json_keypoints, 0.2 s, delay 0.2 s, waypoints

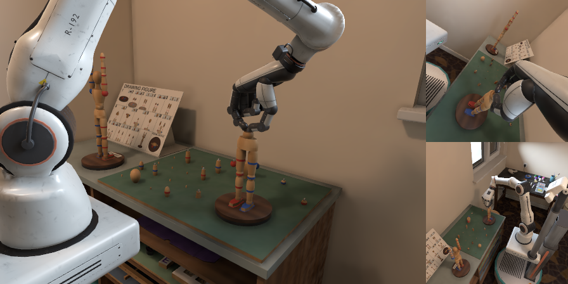R 513 -150 241, -1 5 -100, 15 99 5, 0, tips 24 54 155, 27 78 157, 9 63 92, -15 60 82, -31 59 74. Base. Camera -158 -517 435, 78 56 -29, 59 -81 4
{"arm": {"points": [513.9, -155.9, 360.4, 511.3, -159.7, 240.0, 514.3, -139.9, 241.0], "thumb": [24.3, 53.9, 154.5], "index": [26.7, 77.6, 157.0], "middle": [9.2, 63.1, 91.8], "ring": [-14.7, 59.8, 81.8], "little": [-30.8, 58.7, 74.1]}, "base": [0.0, 0.0, 0.000]}

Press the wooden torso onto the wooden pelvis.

{"arm": {"points": [512.2, -156.4, 360.4, 511.0, -161.9, 240.0, 514.3, -138.6, 241.2], "thumb": [24.3, 48.2, 154.5], "index": [25.6, 84.6, 156.9], "middle": [9.2, 62.1, 99.8], "ring": [-14.7, 59.1, 87.2], "little": [-30.8, 57.0, 79.3]}, "base": [0.5, 0.0, 0.000]}
